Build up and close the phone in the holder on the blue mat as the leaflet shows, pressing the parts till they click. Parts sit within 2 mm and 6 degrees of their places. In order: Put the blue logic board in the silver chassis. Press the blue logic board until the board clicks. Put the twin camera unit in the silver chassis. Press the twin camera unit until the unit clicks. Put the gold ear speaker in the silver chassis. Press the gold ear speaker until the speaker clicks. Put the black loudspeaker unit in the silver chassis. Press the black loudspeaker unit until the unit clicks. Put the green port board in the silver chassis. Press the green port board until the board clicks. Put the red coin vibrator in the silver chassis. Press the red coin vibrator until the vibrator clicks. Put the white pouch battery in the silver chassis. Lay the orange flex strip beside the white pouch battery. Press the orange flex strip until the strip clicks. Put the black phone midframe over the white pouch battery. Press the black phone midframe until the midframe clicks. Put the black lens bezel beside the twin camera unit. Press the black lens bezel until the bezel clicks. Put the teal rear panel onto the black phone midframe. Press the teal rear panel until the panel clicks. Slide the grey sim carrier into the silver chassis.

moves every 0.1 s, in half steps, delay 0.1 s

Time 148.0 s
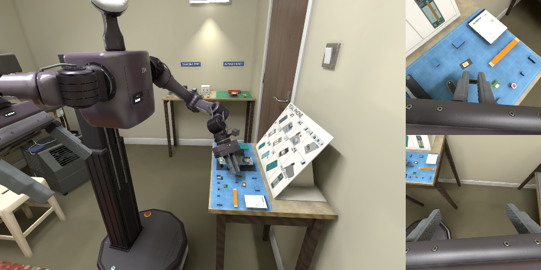C525 R446552318564577503509497400110e343523358 L534625419537580452421499438014e488580526

L533494543500466498500
L533494543500466498500
L533496543500466500500e490508502
L533496545500464500500
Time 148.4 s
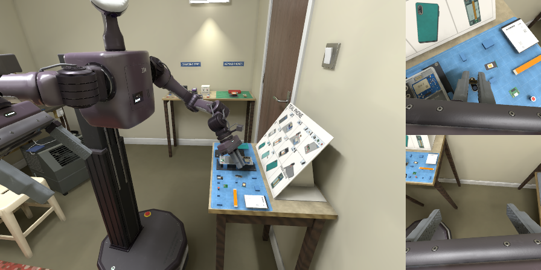C525 R446552318564577503509497400110e343523358 L542624429548580464440500420014e486580529

L531496545500464500500
L533496543500466500500
L531500543500466500500
L531500543500466500500
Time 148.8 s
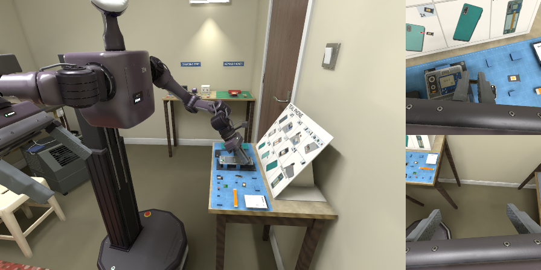C525 R446552318564577503509497400110e343523358 L550624438556580478463499407014e484582528

L528500541500468500500
L525500536500472500500
L520502529500476500500
L514504520500484500500
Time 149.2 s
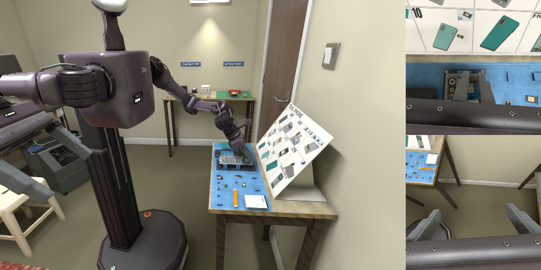C525 R446552318564577503509497400110e343523358 L556624446559580491486499401014e484583527

L509506515500488498500
L504502509
hold
hold
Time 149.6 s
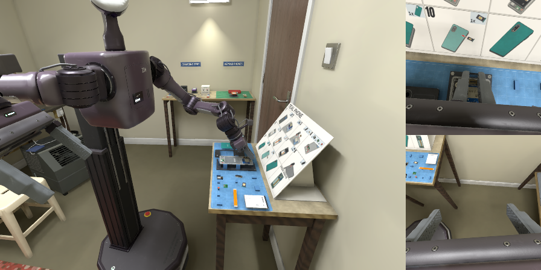C525 R446552318564577503509497400110e343523358 L558626449560580495493499400014e484583526

hold
L498506500
L500512500502502502500
L500512502
L498508502500500500507
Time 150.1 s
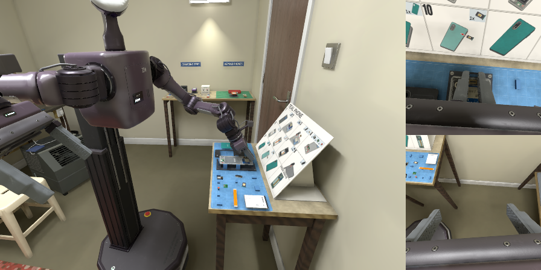C525 R446552318564577503509497400110e343523358 L558627448560580496492500400014e484583526

L498504502
L498500502
hold
hold
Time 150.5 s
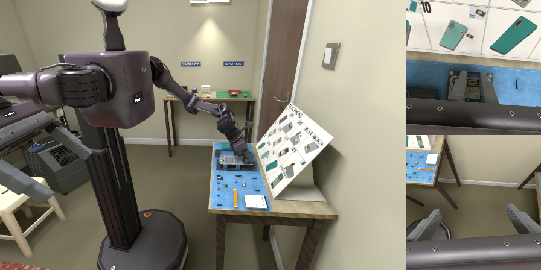C525 R446552318564577503509497400110e343523358 L558628448560580496492500400021e484583527

hold
L498492502
L498486502500500500480
L498488500
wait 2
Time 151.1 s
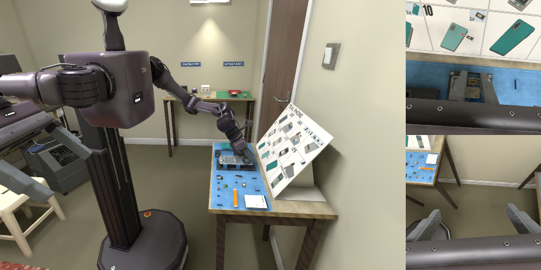C525 R446552318564577503509497400110e343523358 L558627448560580496492500400021e484583526

hold
hold
L499502504
L496512503
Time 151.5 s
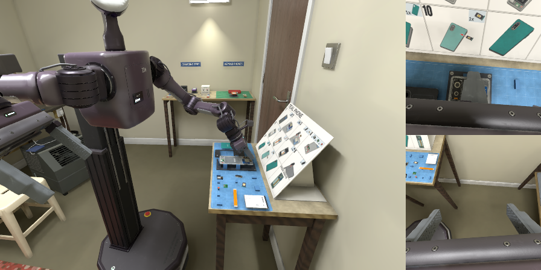C525 R446552318564577503509497400110e343523358 L558626448560580496492500400000e484583526

L494520503
L496516503
hold
hold
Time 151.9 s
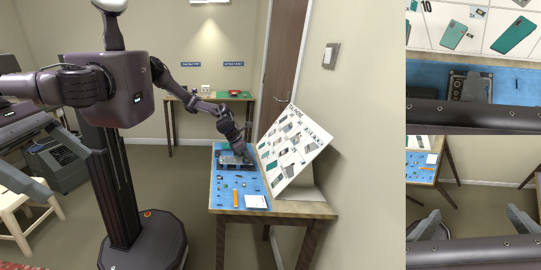C525 R445552318564577503509497400110e343523358 L557628448561579495493500400000e485582527

hold
R509506513500496500460 L500498502
R517516527500490500460 L503484504
R526524542500484500460 L501468508
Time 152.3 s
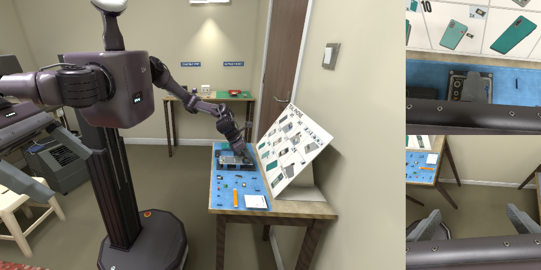C525 R446553319564577504510497401110e344523358 L557628448560580496492500400000e485582527

R533532555498480500460 L493460518498502500540
R541542565498476500460 L485454538498506498540e473518509
R546546573500472502460 L479452559500508498540e463520521
R549548574500472502464 L476454576502510498540
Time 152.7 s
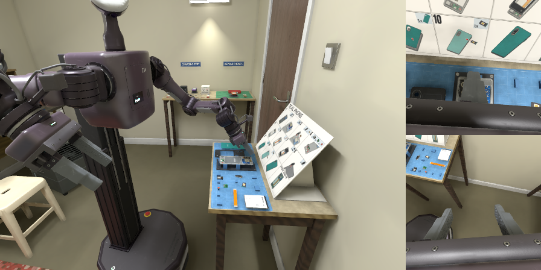C525 R454560329562577513525497403070e345525354 L556620452560580493490499400000e481586527

R551550576500472500500 L474458586500510498535
R551550576500470500500 L471462591500512498500
R549548574498470500500e552502441 L469466593500512498500e467450596
R549548574498472500500e559504438 L469470595500510500500e470412622
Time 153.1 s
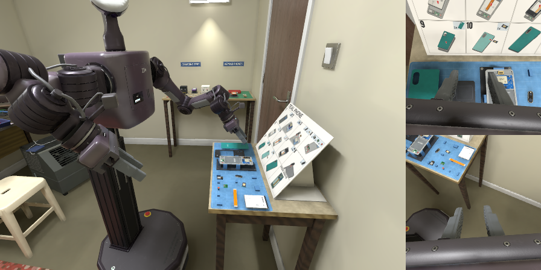C525 R466572345557578527546497411034e353525344 L551611470561579489482500402050e472585539

R548548572500472500500e568502438 L469472593500510500500e453406617
R541542564500476500500 L473476581500510498500e439428585
R534534552500480500500 L476482568500510498500e439438563
R531532547500482500500 L477482563500508500500e446422557
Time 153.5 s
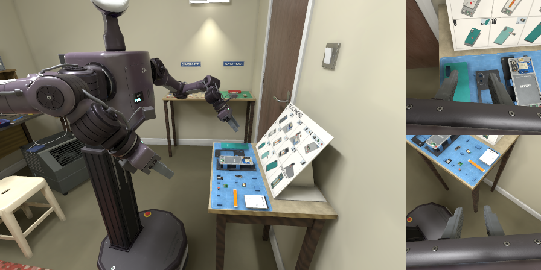C525 R477582361550578538563497423034e366526331 L545605490561578484474500403050e462568562

R529532543500482500500 L480484555500508500500e447432545
R526528542500484500500 L483486548500508498500
R526528542500484500500 L483488548500506498500
R532532549498480500500 L481488552500506498500
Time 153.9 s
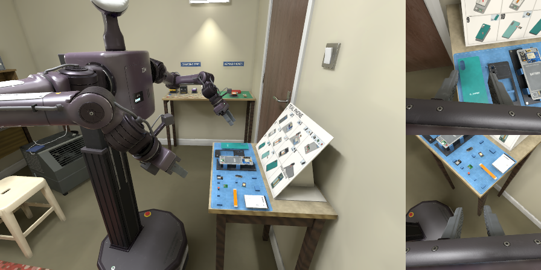C525 R484590371544578544573498432034e380527324 L541601502560577480468500405050e449556571

R540542560498476500500 L481486559500506498500
R548548568500472502500 L482488554500504500500
R548550572500472502500 L485492539502504500500
R548550570498472500500 L492496524
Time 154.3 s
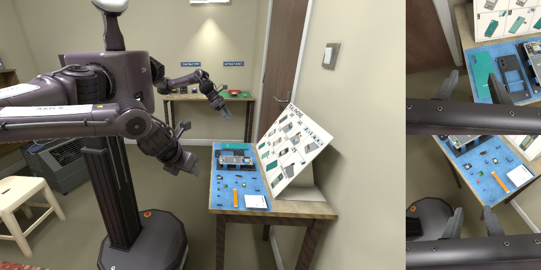C525 R493599384534579551584498446034e401532318 L537599513560577477464500407050e435564569

R546550571500472500500
R546550571500472500500e612532521
R546550571500472500500e612528532
R544548569500472500500 L498498500
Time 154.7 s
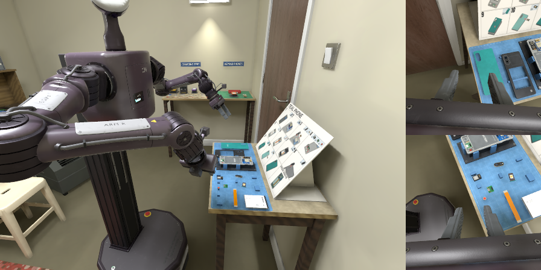C525 R504611399521579557594499466034e427540320 L536599516559577477463500407050e433565568

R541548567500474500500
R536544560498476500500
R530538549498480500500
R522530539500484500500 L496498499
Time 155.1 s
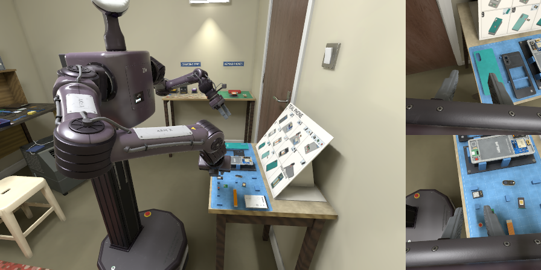C525 R513621414509580560599500486034e449546330 L536599517559577477463501407050e433565568

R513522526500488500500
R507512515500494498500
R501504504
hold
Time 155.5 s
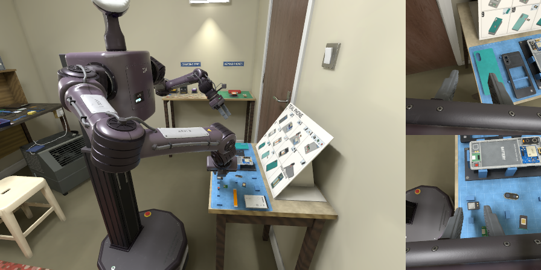C525 R518627421503580560600500496034e457548337 L536599517559577477463500407050e432565568

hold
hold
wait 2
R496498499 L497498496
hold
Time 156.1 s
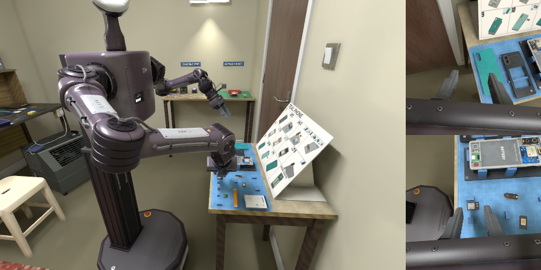C525 R518627421503580560600500495034e457548337 L536599517559577477463500407050e432565568

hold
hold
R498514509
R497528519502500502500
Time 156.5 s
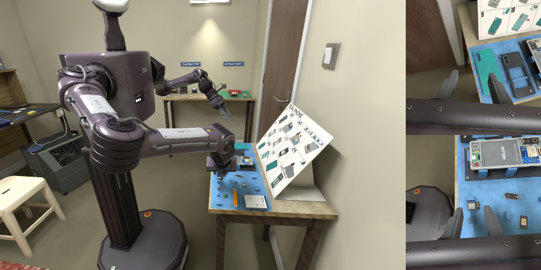C525 R517627421503580560600499495034e457548337 L536599516560577477463500407050e433565568

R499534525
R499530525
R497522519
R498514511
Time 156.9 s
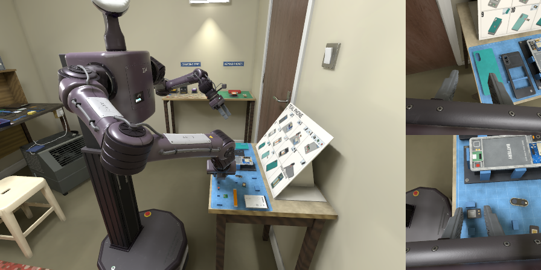C525 R517634426502579561600501495034e459552340 L536599516559577477463500407050e433565568

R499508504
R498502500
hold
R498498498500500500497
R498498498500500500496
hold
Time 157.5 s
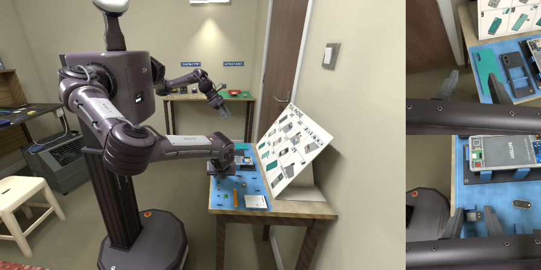C525 R517636427503579561600500495034e460553342 L536599516559577477463500407050e433565568

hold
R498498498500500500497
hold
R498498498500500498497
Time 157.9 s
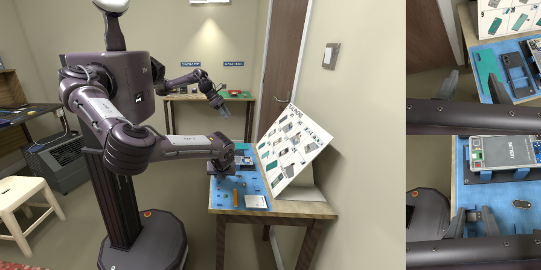C525 R517636427502579561600501495027e460553342 L536599516559577477463500407050e433565568

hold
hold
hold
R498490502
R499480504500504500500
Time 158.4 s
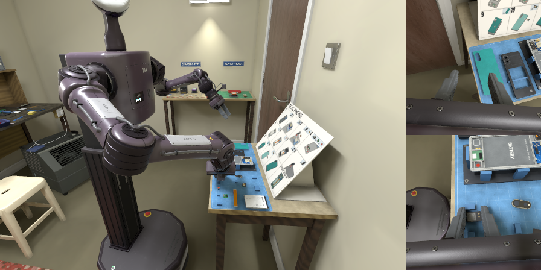C525 R517636427503580561600500495026e460553341 L536599516559577477463500407050e433565568

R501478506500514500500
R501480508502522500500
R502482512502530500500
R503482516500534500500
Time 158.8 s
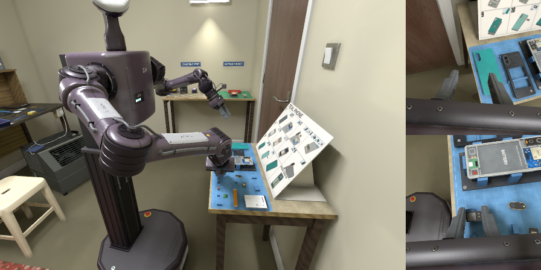C525 R518632429509579560599500486026e458553340 L536599516559577477463500407050e433565568

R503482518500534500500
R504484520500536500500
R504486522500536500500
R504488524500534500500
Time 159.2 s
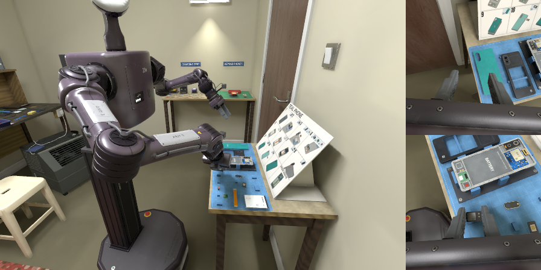C525 R519628433524579556592500460026e455555338 L536599516559577477463500407050e433565568

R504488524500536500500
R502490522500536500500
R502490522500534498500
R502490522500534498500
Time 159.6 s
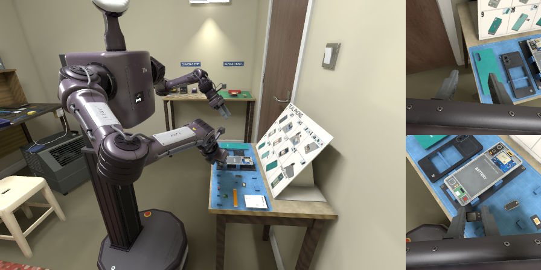C525 R520626438538580547577501437026e456559341 L536599516559577477463500407050e433565568

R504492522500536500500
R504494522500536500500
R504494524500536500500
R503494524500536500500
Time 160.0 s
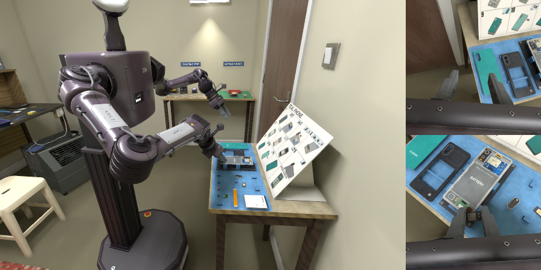C525 R522625443549580535557500418026e460563347 L536599516559577477463500407050e433565568

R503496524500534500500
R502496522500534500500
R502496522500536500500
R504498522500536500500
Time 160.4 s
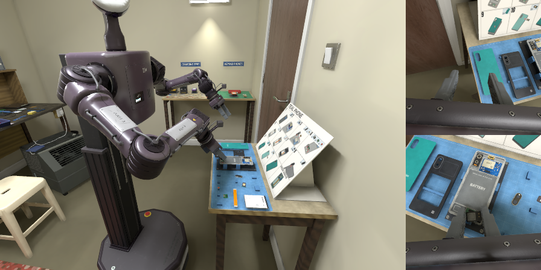C525 R523624449557580521534501406026e465568358 L536599516559577477463500407050e433565568

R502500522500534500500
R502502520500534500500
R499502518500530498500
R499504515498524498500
